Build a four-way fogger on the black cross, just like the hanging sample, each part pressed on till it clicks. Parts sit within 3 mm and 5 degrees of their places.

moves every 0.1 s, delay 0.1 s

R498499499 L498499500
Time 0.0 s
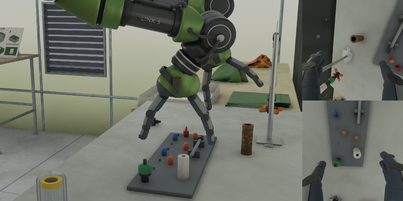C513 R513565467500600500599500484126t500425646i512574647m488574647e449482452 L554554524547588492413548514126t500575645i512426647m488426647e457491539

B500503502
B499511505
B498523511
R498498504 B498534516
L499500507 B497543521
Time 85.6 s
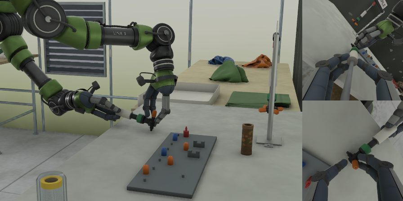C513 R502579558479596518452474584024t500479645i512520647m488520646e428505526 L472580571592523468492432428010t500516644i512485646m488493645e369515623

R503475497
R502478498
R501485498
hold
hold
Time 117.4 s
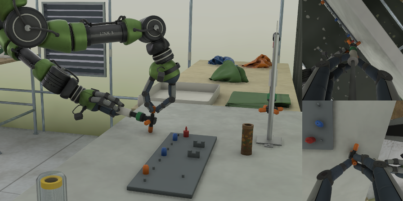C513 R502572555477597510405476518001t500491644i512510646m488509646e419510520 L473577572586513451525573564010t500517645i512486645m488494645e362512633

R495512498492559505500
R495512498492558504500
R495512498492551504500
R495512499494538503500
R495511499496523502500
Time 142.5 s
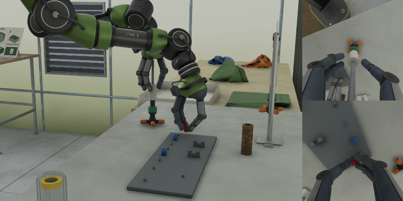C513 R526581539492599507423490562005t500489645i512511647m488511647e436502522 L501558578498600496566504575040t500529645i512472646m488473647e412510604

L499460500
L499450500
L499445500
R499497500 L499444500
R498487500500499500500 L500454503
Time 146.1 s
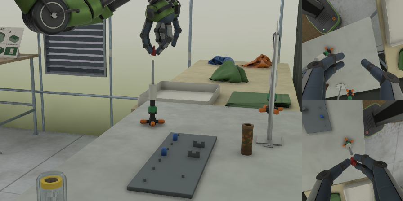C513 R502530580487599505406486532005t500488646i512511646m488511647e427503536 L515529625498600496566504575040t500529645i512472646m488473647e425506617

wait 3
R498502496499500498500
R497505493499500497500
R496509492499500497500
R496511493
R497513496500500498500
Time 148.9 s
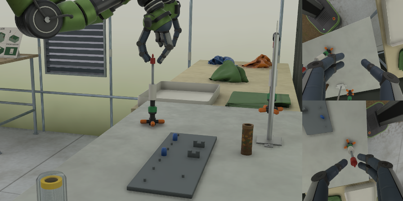C513 R501537578491599504406490532023t500479646i512520646m488520647e423505533 L515529625498600496566504575040t500529645i512472646m488473647e425506617

R496488497498500496500
R494490496497500494500
R494494496497500494500
hold
hold
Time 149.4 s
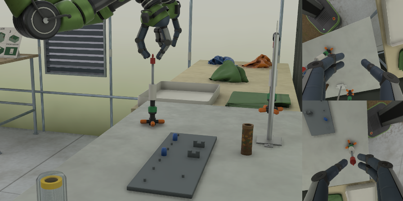C513 R500533577496600501406496533023t500479646i512520646m488520647e421506533 L515529625498600496566504575040t500529645i512472646m488473647e425506617

Rt500505500i500496500m500496500
Ri500495500m500495500
Rt500506500m500495500
Rt500506500i500495500m500495500
Rt500505500i500495500m500495500
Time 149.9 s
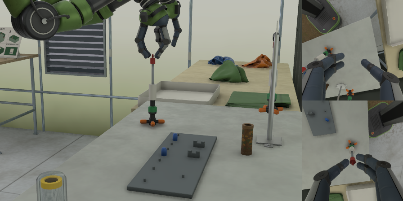C513 R500533577497600501406497533013t500485646i512515647m488515647e421506533 L515529625498600496566504575040t500529645i512472646m488473647e425506617

Ri500495500m500495500
Rt500503499i500498500m500498500
Rt500508497i500495498m500495498
Rt500501500i500498500m500499500
R499502499i500499500m500499500
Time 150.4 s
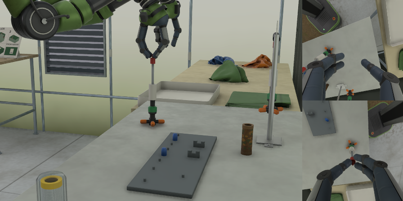C513 R500533577497600501406497533003t500491645i512511646m488511646e421506532 L515529625498600496566504575040t500529645i512472646m488473647e425506617

R499504499t500496502
hold
Rt500499500
hold
hold
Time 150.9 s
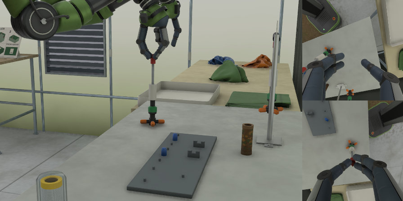C513 R500534577497600501406497533003t500489645i512509646m488510646e421507532 L515529625498600496566504575040t500529645i512472646m488473647e425506617

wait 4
R498506499
R498510499
R498514499m500499501
R498516499
hold
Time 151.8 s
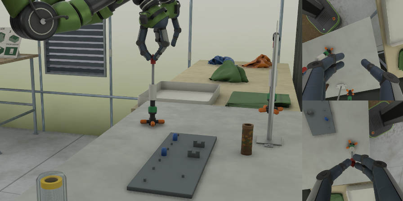C513 R500535577497600501405497533006t500488645i512509646m488513647e420507532 L515528625499600496566504575040t500529645i512472646m488473647e425506617

R499511498t500504498i500498499m500495498
R500495499t500508497i500495499m500493497
R499484499t500501500i500500501m500499499
R498484500t500498501
R498489500i500503501m500502501
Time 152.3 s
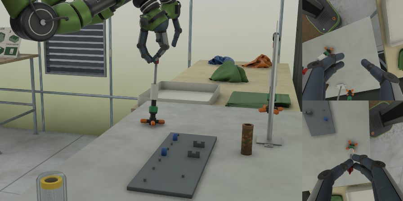C513 R500535577497600501406497533000t500492645i512508647m488508646e420507532 L515529625498600496566504575040t500529645i512472646m488473647e425506617

hold
hold
hold
hold
hold
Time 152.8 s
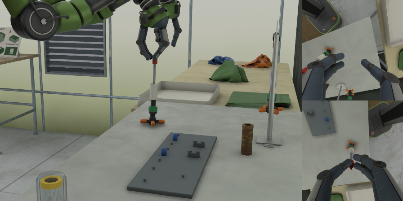C513 R500534577497600501406497533002t500490645i512510647m488509647e421507532 L515529625498600496566504575040t500529645i512472646m488473647e425506617

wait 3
R498499498
hold
R496499497
R495499496
R494498496
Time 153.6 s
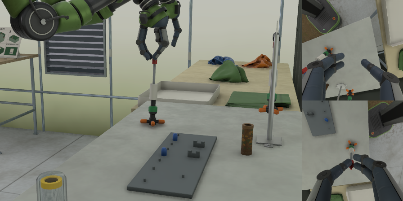C513 R500534577497600501406497533002t500490645i512510647m488509647e420507532 L515529625498600496566504575040t500529645i512472646m488473647e425506617

R494498496
R495498496
Rt500495500i500504500m500505500
Rt500490500i500509500m500510500
Ri500509500
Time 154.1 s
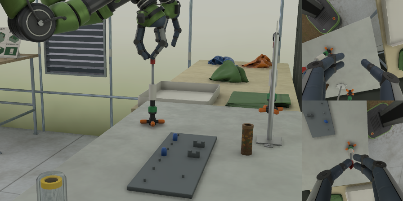C513 R498534575497600501405497533006t500488645i512511647m488511647e419508531 L515529625498600496566504575040t500529645i512472646m488473647e425506617

hold
hold
hold
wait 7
R498495499
R498490498
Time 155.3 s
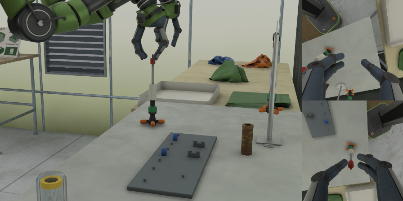C513 R498534575497600501406497533022t500480645i512519647m488519647e419508531 L515529625498600496566504575040t500529645i512472646m488473647e425506617

R497483493
R495479486
R491483472
R487491460 L499499499
R484499450
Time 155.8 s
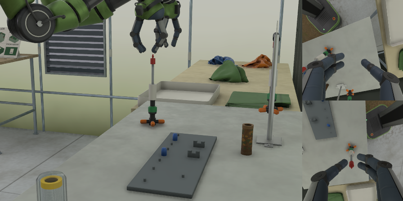C513 R496528568497600501406497533022t500480645i512519647m488519647e417509528 L515529626498600496566504575040t500529645i512472646m488473647e425506617

R484502448
R486503455
R489503466
R493502480
hold
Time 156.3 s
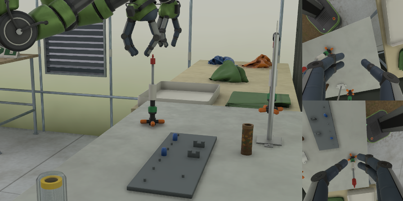C513 R491529552497600501406496533022t500480645i512519647m488519647e409513519 L515528625498600496566504575040t500529645i512472646m488473647e425506617

hold
hold
hold
hold
hold
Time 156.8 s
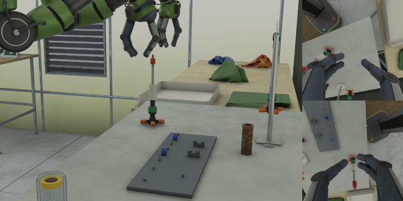C513 R491529551497600501406497533022t500480645i512519647m488519647e409513519 L515529625498600496566504575040t500529645i512472646m488473647e425506617

hold
hold
hold
hold
hold
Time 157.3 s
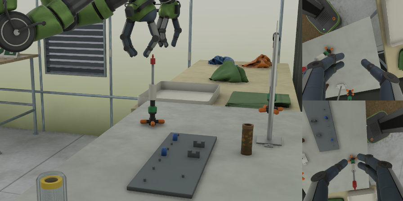C513 R491529551497600501406497533022t500480645i512519647m488519647e409513519 L515529625498600496566504575040t500529645i512472646m488473647e425506617

done
